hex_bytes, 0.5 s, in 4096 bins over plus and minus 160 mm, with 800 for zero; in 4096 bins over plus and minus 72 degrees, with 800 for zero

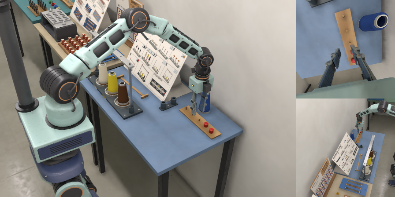R 233 1055 1274, -1 100 0, 84 1 54, 38. Base. Camera 1151, 0 62 79, 100 0 0

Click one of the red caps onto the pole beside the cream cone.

62F8F9935800800800BA6800800800
